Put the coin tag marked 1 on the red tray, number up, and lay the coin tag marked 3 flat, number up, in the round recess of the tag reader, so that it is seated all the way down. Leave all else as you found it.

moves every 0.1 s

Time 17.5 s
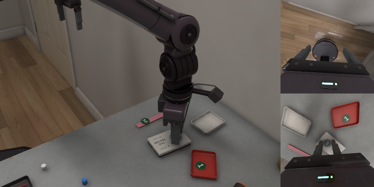C537 R525637393505600498471500404030e462523378 L434619530500600500569500427110e349588511

R499485500500500500530
R499476500
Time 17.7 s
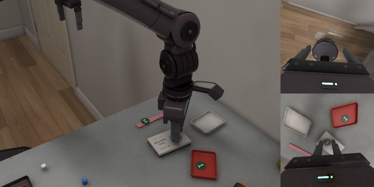C537 R525634393505600498471500404030e462522377 L435619530500600500569500427110e349588511

R499470501
R499468501
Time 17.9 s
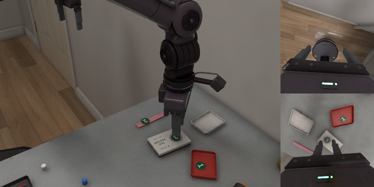C537 R525627393505600498471500404038e460519375 L434619530500600500569500427110e349588511

R499472500
R498480500
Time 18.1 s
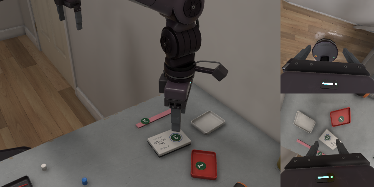C537 R525621393505600498471500404060e458517373 L434619530500600500569500427110e349588511

R498488500
hold
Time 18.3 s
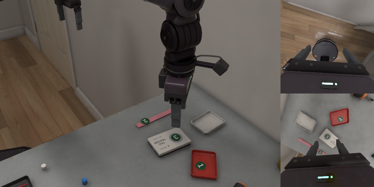C537 R525618393505600498471500404060e458517372 L434619530500600500569500427110e349588511

hold
hold
